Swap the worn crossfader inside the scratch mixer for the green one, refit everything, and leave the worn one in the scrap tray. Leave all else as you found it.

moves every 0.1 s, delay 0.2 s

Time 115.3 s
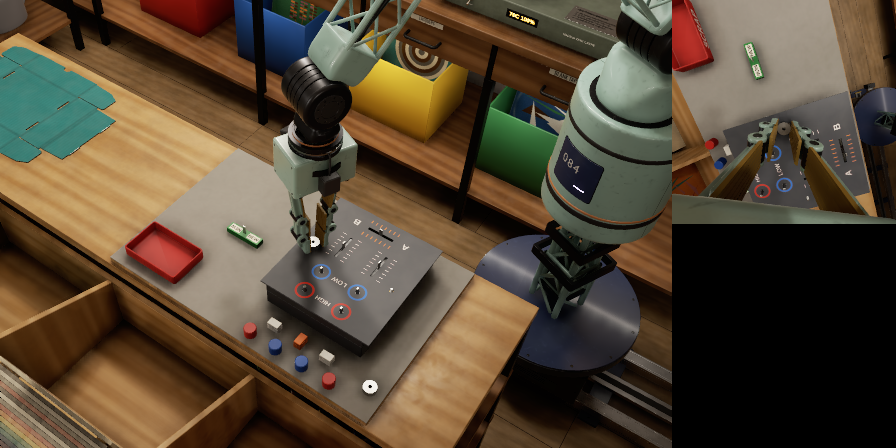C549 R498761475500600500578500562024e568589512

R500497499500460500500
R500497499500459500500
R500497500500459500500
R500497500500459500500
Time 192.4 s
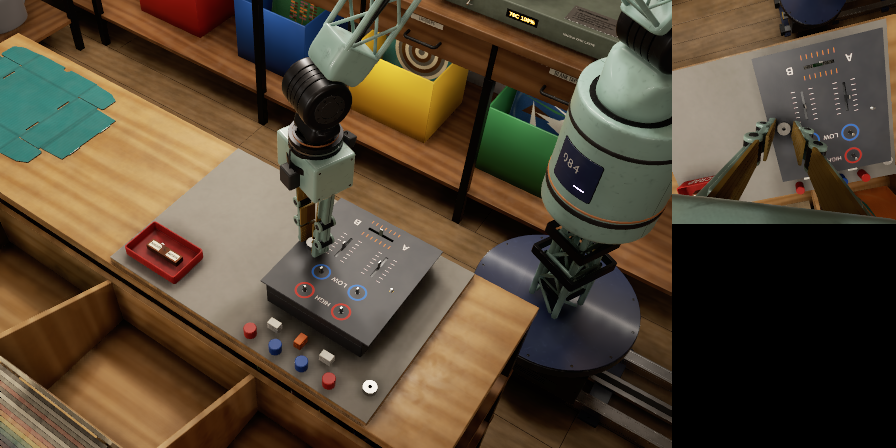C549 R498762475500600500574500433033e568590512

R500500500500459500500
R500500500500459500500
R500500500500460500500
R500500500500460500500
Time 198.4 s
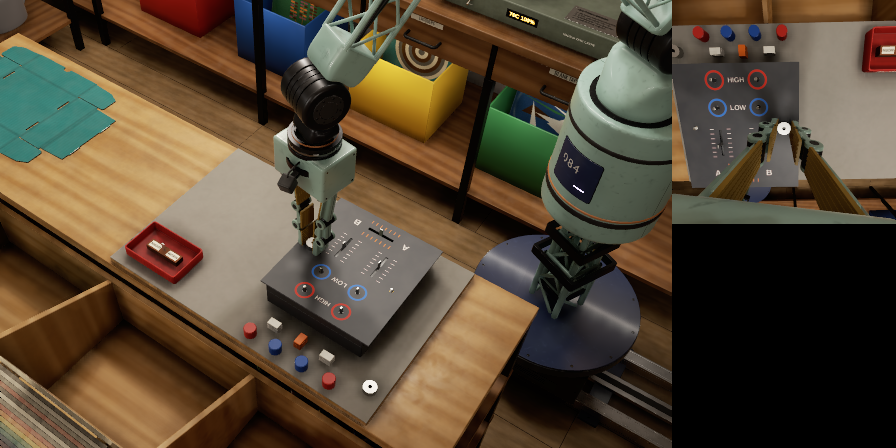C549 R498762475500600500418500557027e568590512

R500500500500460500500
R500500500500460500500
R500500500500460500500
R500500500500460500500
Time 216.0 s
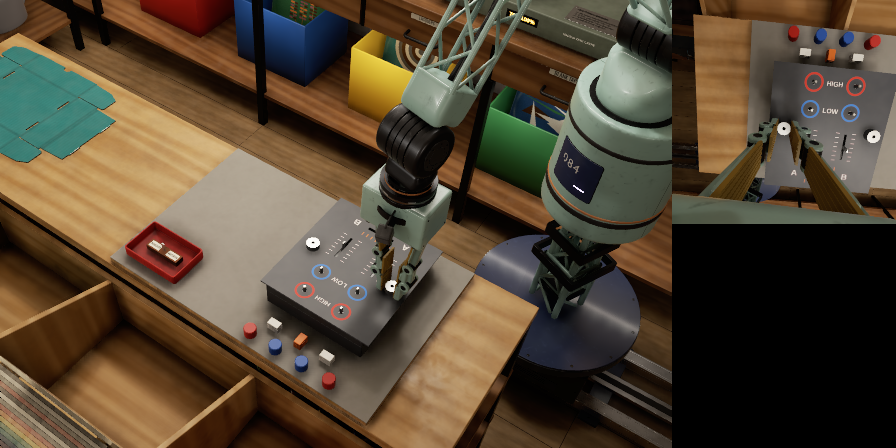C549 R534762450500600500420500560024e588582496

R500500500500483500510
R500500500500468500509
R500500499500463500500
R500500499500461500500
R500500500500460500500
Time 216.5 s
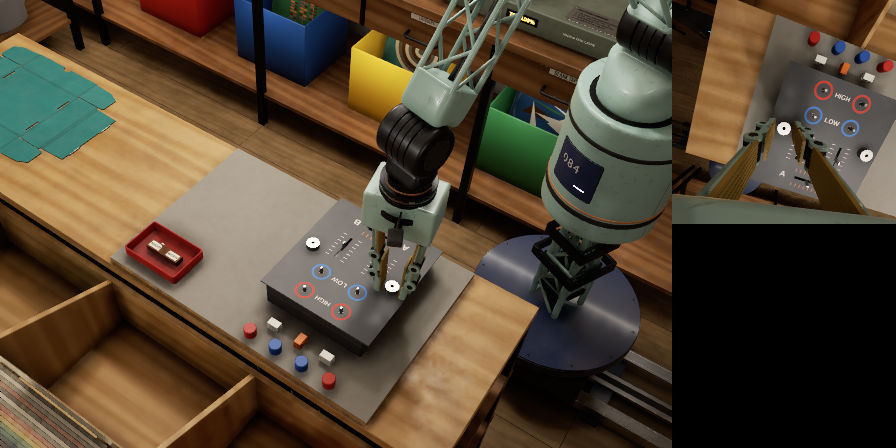C549 R534762449500600500402500519033e588582496

R500500500500460500500
R500500500500459500500
R500500500500459500500
R500500500500460500500
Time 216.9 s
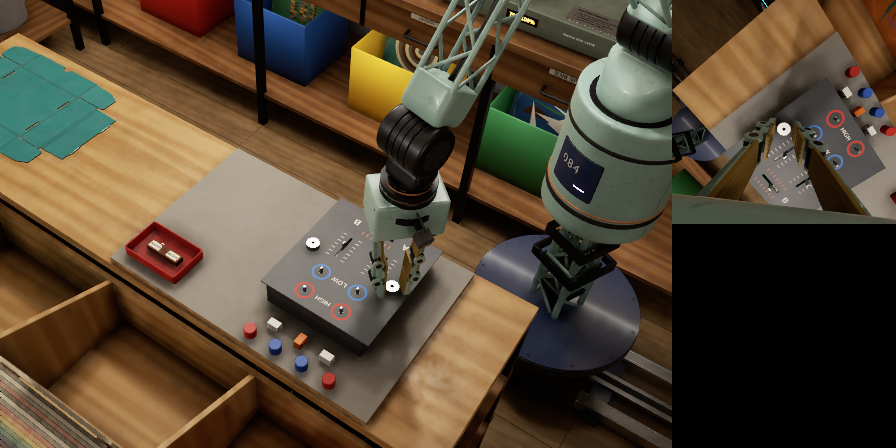C549 R534762449500600500406500466033e588582496

R500500500500460500500
R500500500500459500500
R500500500500459500500
R499500500500460500500
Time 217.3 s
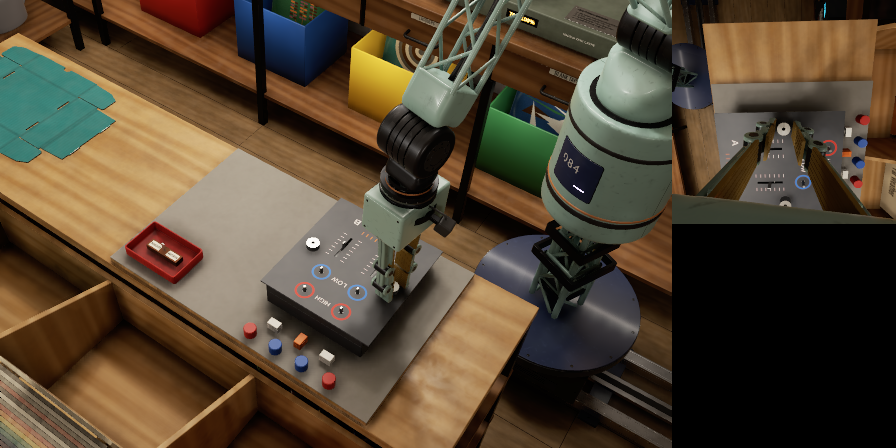C549 R534762449500600500443500418033e588582496

R499500500500460500500
R500500500500459500500
R501500500500459500500
R500500500500460500500
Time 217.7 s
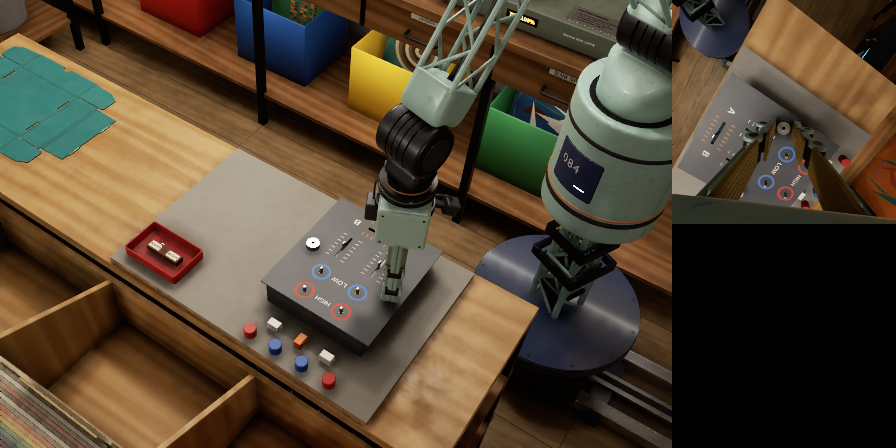C549 R534762449500600500509500400033e588582496

R500500500500460500500
R500500500500459500500
R500500500500459501500
R500500500500460501500
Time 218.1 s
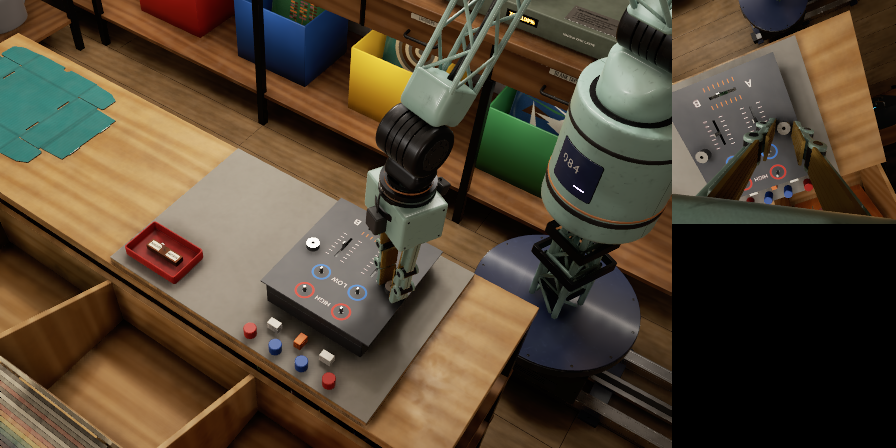C549 R534762449500600500559500419033e588582496

R500500500501460500500
R500500500501459500500
R500500500500459500500
R500500501500460500500
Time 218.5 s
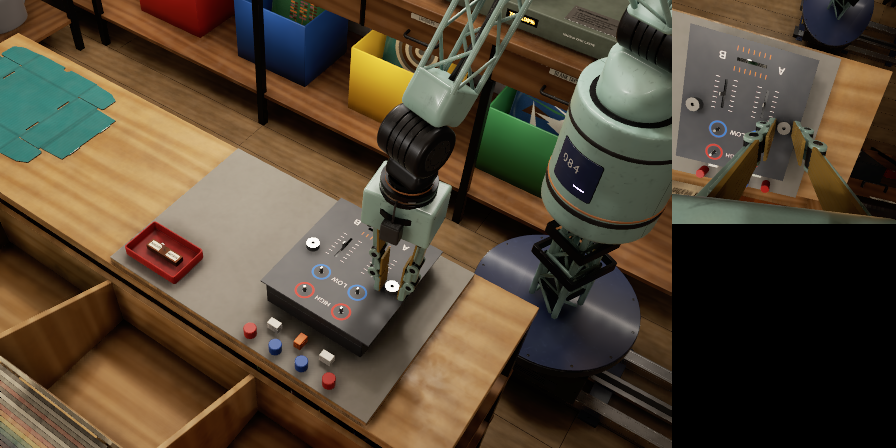C549 R534762449500600500597500475033e588582496

R499500500500460500500
R500500500500459500500
R500500500500459500500
R500500500500460500500
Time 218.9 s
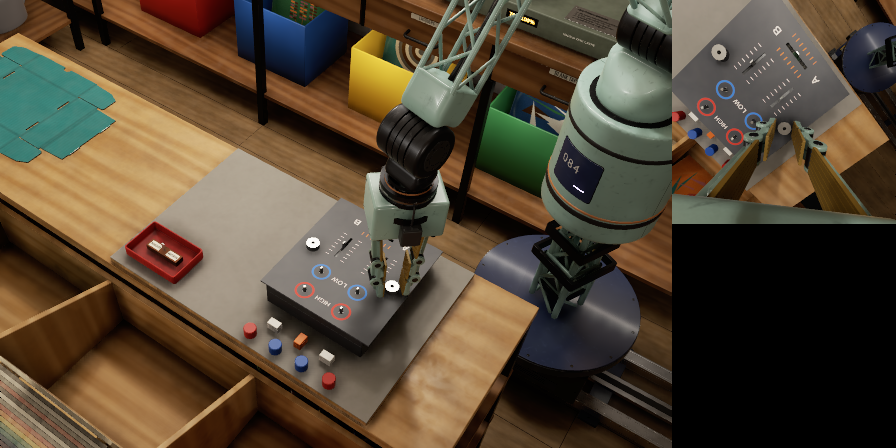C549 R534762450500600500593500536033e588582496

R500500500500460500500
R500499500500459500500
R500500500500459500500
R500500500500460500500
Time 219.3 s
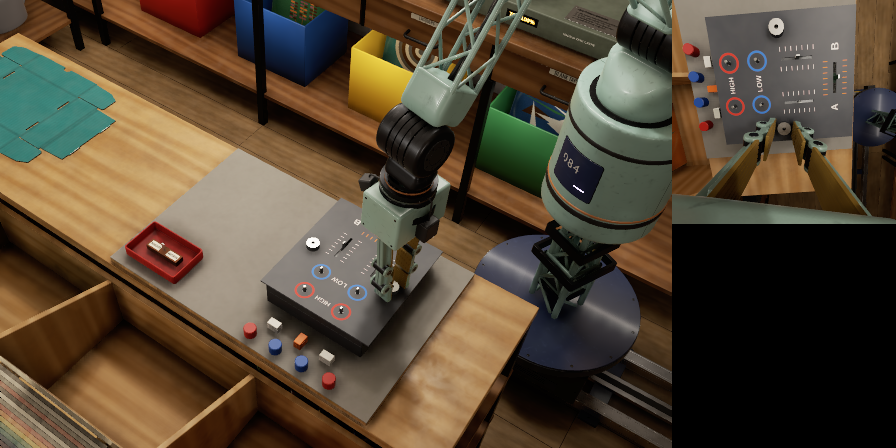C549 R534761450500600500562500579033e588582496

R500500500500460500500
R500500500500459500500
R500500500500459500500
R500500500500460500500
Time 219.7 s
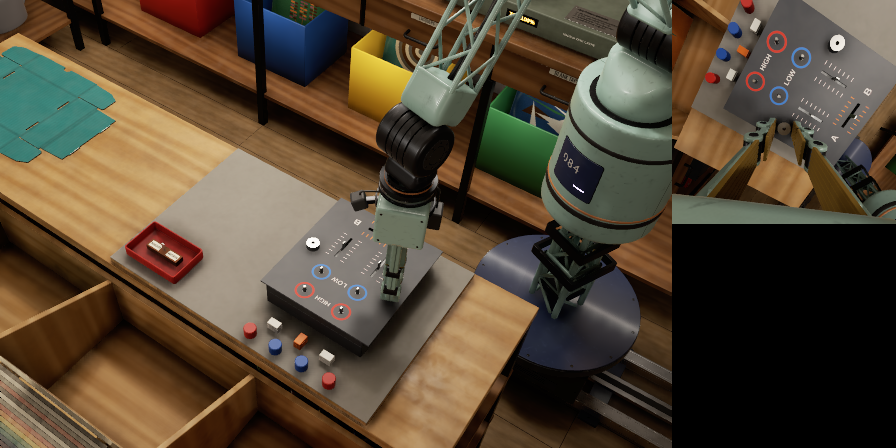C549 R534762449500600500505500600033e588582496

R500500500500464500467
R500500500500490500500
R500500500500522500500
R500500500500538500500
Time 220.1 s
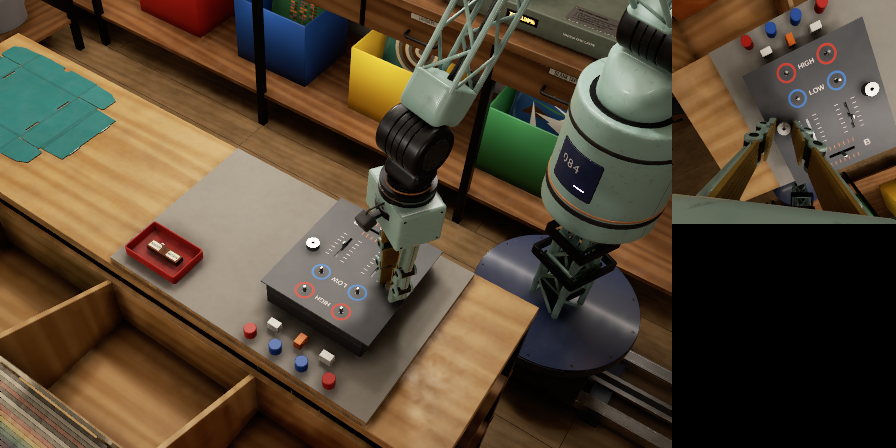C549 R534762450500600500468500595025e588582496

R500500500500541500500
R500500499500541500500
R500500499500541500500
R500500499500541500500
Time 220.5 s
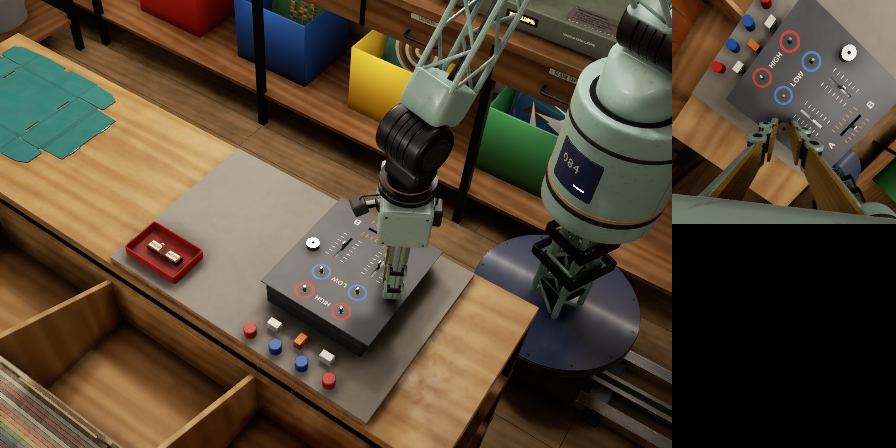C549 R534762450500600500529500596024e588583496

R500500499500541500500
R500500499500541500500
R500500499500540500500
R500500499500540500500
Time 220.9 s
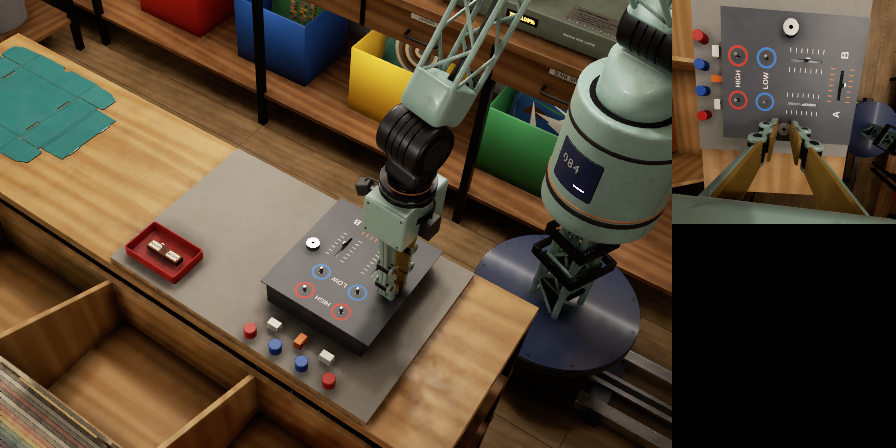C549 R534762450500600500579500561024e588583496

R500500499499541500500
R500500499499541500500
R500500499500540500500
R500500499500540500500
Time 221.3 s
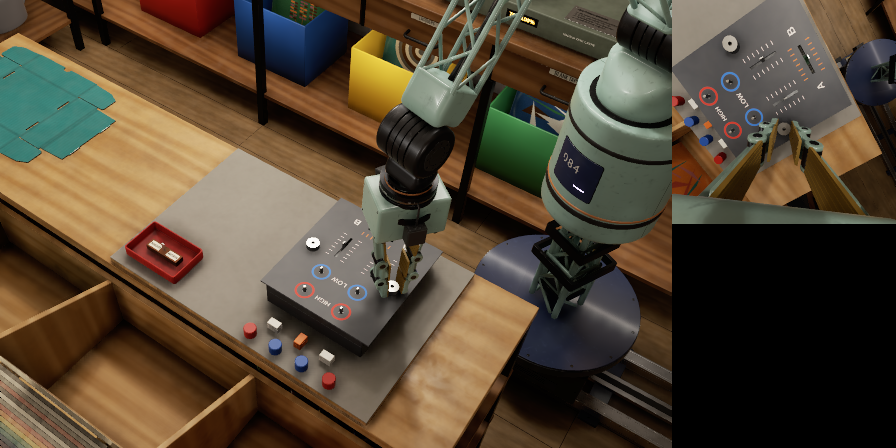C549 R534762450500600500599500512024e588582496

R500500499499541500500
R500500499499541500500
R500500499500540500500
R499500499500540500500
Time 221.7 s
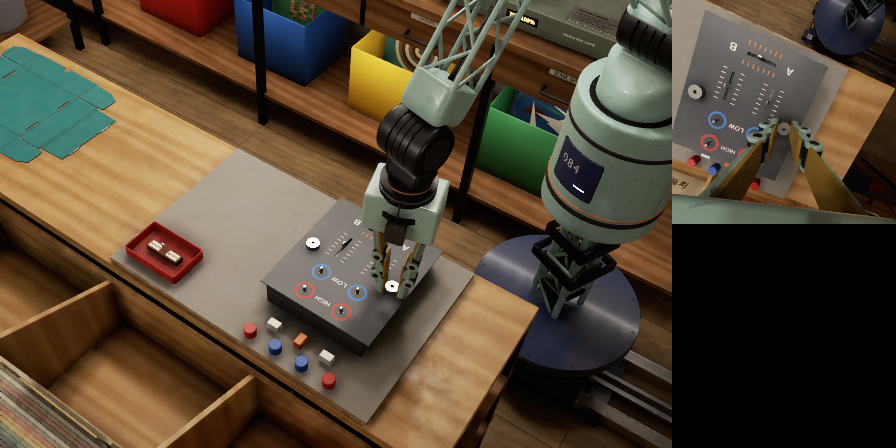C549 R534762450500600500588500452024e588582496

R499500499499541500500
R499500499500541500500
R499500499500540500500
R499500499499540501500
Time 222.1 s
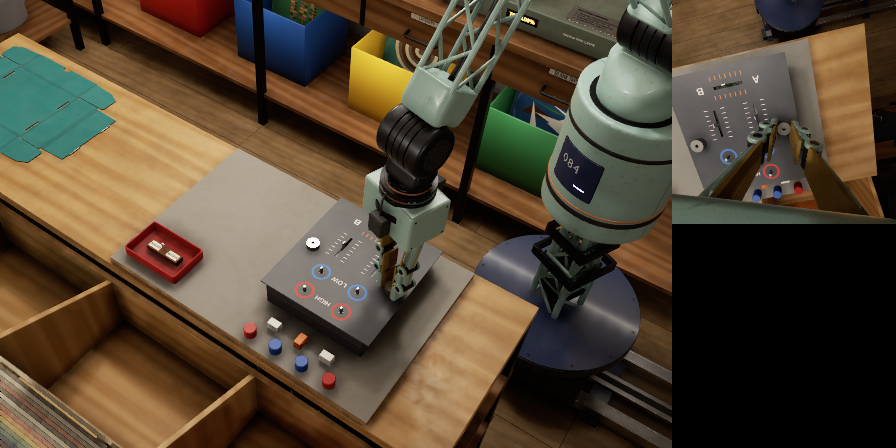C549 R534762450500600500544500410024e588583495

R499500499499541501500
R499500499500541500500
R499500499500540500500
R499500500499540500500
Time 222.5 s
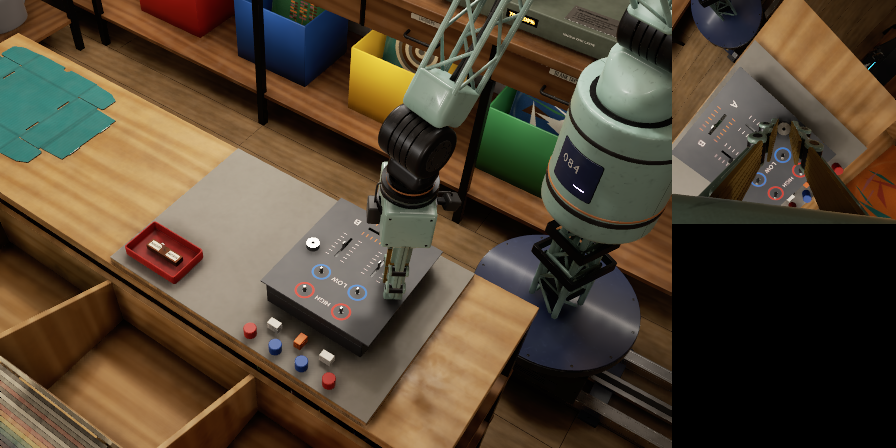C549 R534762450500600500484500401024e588583495

R499500500499540501500
R499500500500541500500
R500500499500541500500
R499500500499541500500
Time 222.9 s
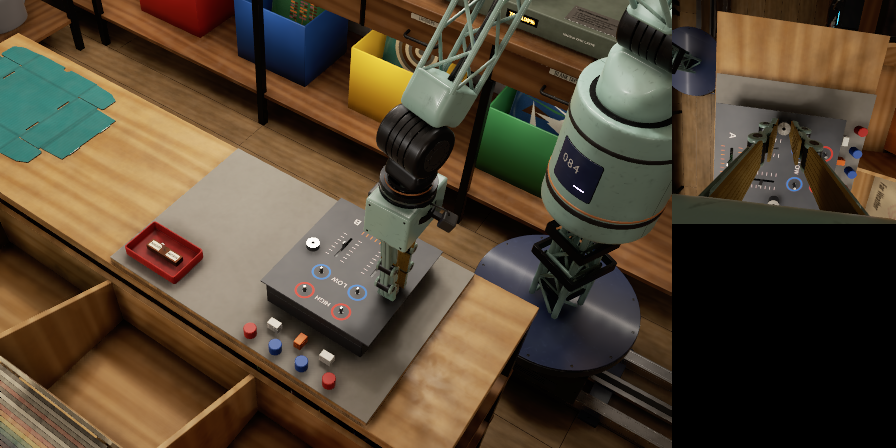C549 R534762449500600500430500428024e588583495

R500500500499540501500
R499500500500540501500
R500500500500540500500
R500500500500541500500
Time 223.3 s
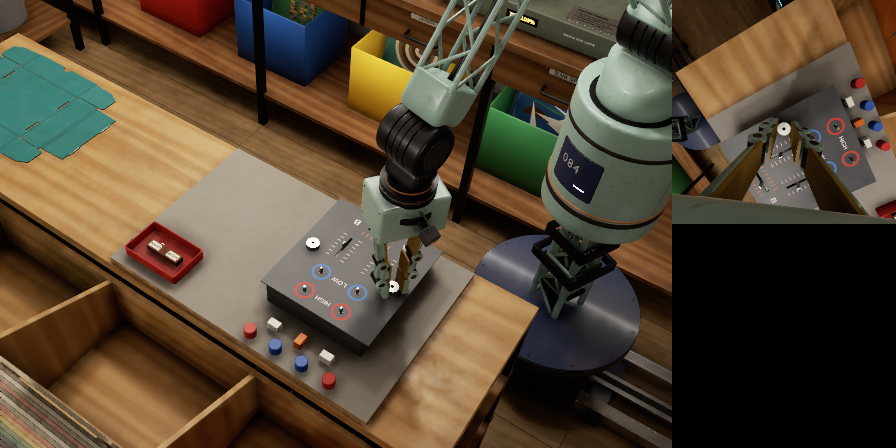C549 R534762449500600500402500481024e588583496

R500500500500541500500
R500500500500541500500
R500500500499537500500
R500500500500522500500
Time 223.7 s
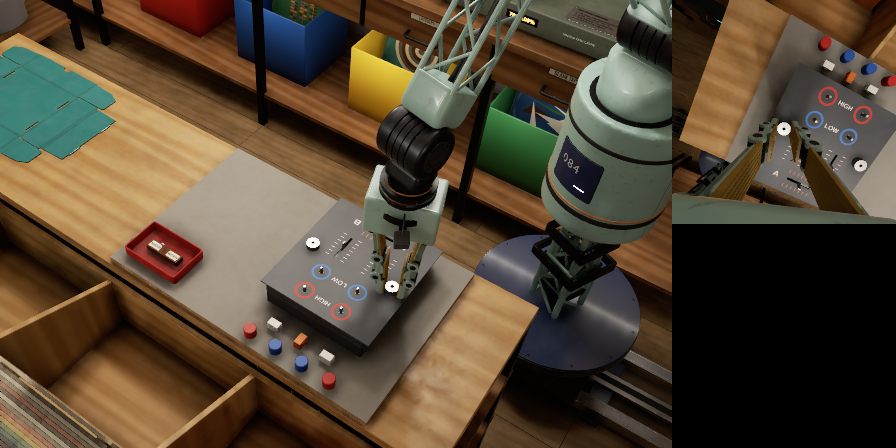C549 R534762449500600500412500548024e588583495

R500500500500507500500
hold
hold
R500500500500483500510
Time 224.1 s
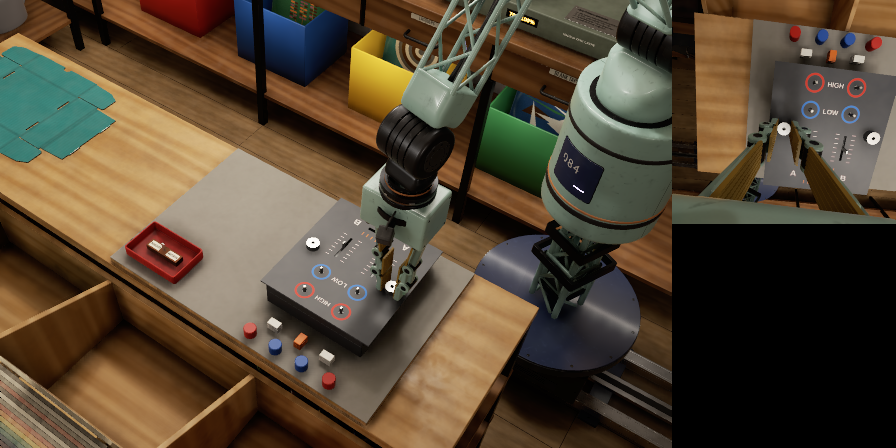C549 R534762449500600500419500559024e588583496

R500500500500465500509
R500500500500459500500
R500500500500459500500
R500500500500459500500
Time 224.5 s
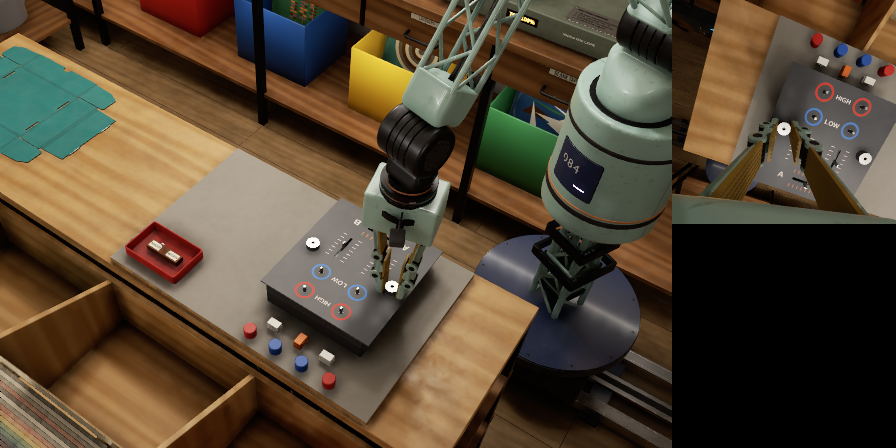C549 R534762449500600500402500522033e588582496

R500500500501459500500
R500500500501460500500
R500500500500460500500
R500500500500459500500
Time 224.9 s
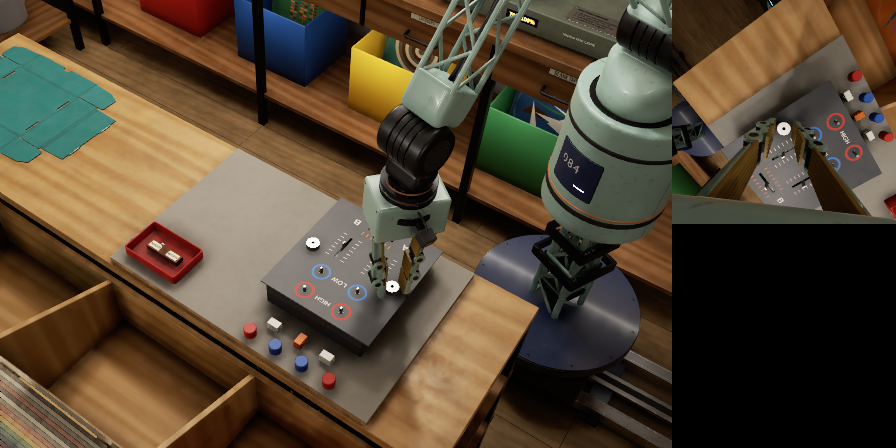C549 R534762449500600500411500454033e588583495

R500500500500459500500
R500500500500460500500
R500500500500460500500
R500500500500459500500
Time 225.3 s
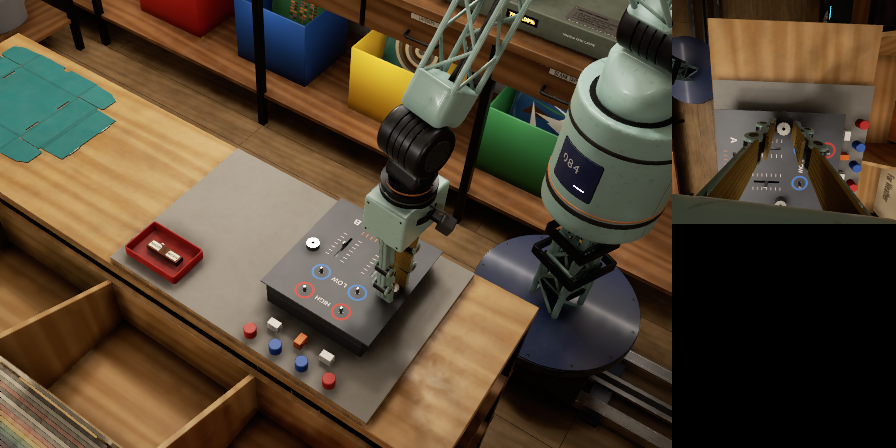C549 R534762449500600500447500415033e588582496

R500500500500459500500
R500500500500460500500
R500500500500460500500
R500500500501459500500
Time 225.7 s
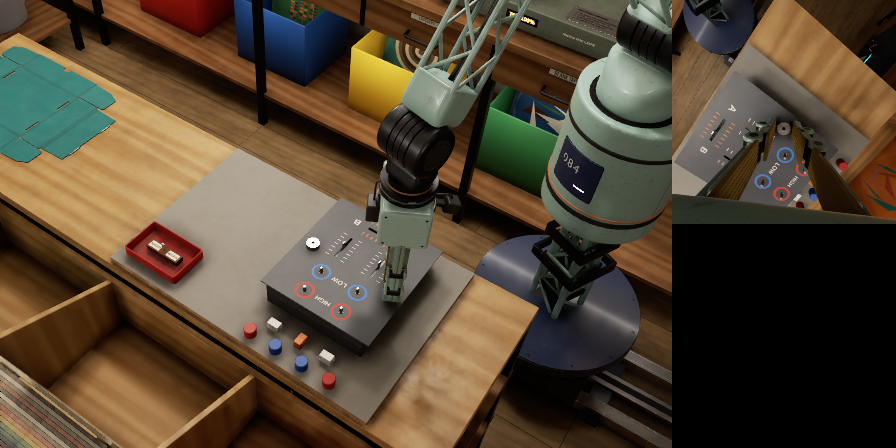C549 R534762449500600500506500400033e588582496

R500500500501459500500
R500500499500460500500
R500500500500460500500
R500500501500459500500
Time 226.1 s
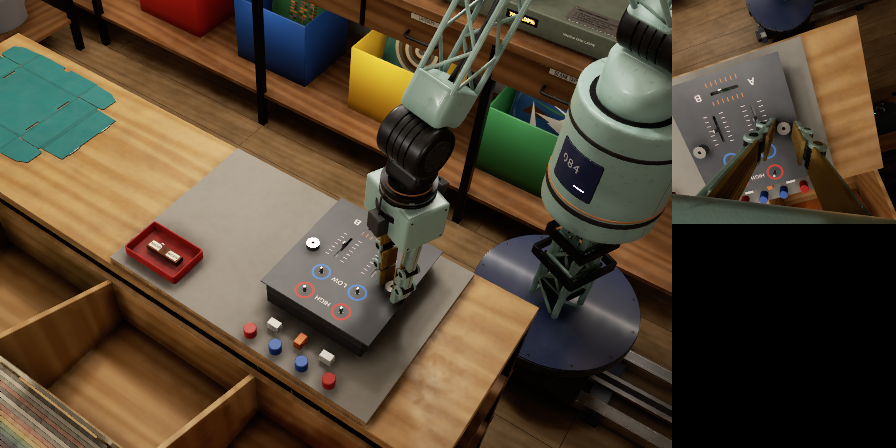C549 R534762449500600500563500422033e588583495

R500500500500459500500
R499500500500460500500
R500500500500460500500
R500500500500460500500
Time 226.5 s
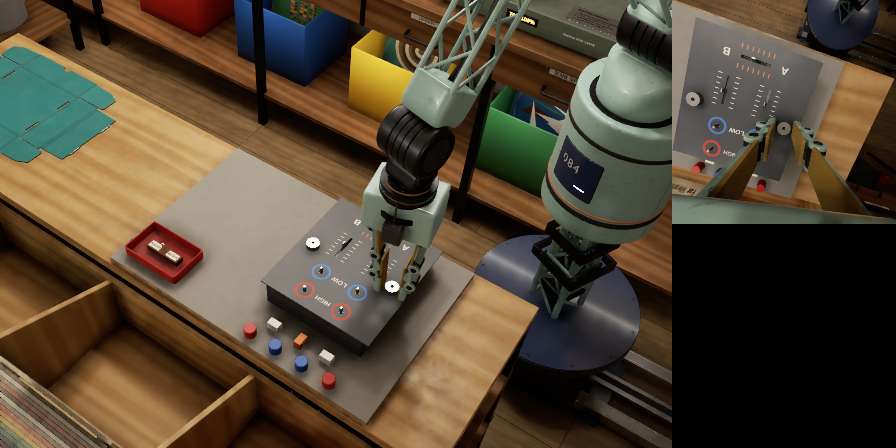C549 R534762449500600500596500473033e588583496

R500500500500459500500
R500500500500459500500
R500500500500460500500
R500500500500460500500
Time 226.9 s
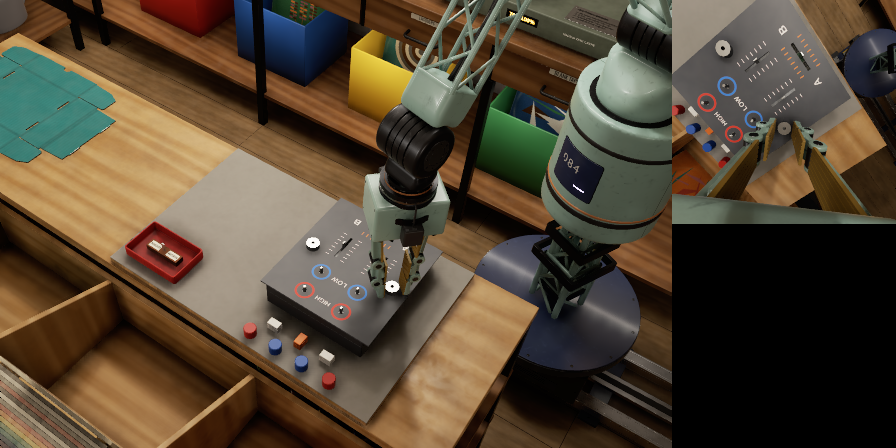C549 R534762449500600500591500541033e588583496

R500500500500459500500
R500500500500459500500
R500500500500460500500
R500500500500460500500
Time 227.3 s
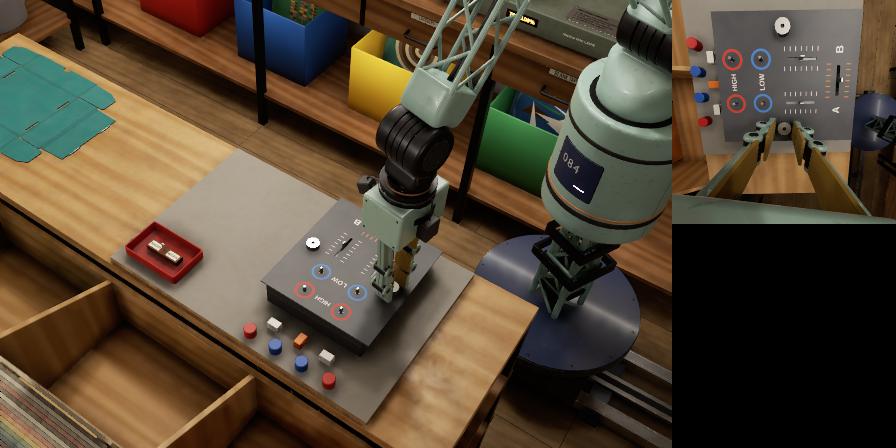C549 R534762449500600500551500586033e588583496

R500500500500459500500
R500500500500459500500
R500500500500460500500
R500500500500460500500
